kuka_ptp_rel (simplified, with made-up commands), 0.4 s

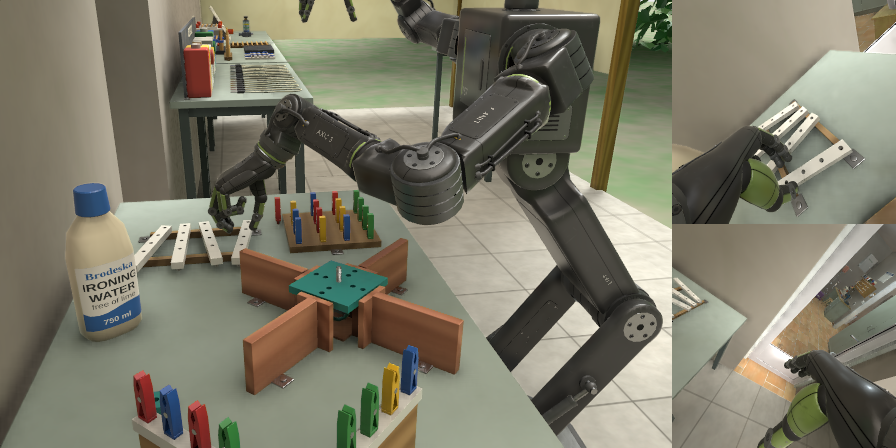R joints 100 81 -47 114 -87 107 -148, 353 -383 383, 0 0 -100, 100 0 0, 96, tips 15 -12 123, 21 106 124, 4 106 125, -13 107 122, -28 104 102. L joints 60 37 -66 102 37 -78 57, 548 138 59, 1 0 -100, -100 5 -1, 27, tips 15 -26 124, 24 -68 125, 6 -68 125, -10 -40 66, -22 -39 60. Torso joints 429. Base. Camera 456 1151 464, -7 -92 -38, -100 8 0

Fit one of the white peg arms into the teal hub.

L: PTP_REL {A1 -2.26, A2 0.09, A3 -0.80, A4 -0.97, A5 -1.74, A6 2.94, A7 -0.52}
L: GRIP(26.8)
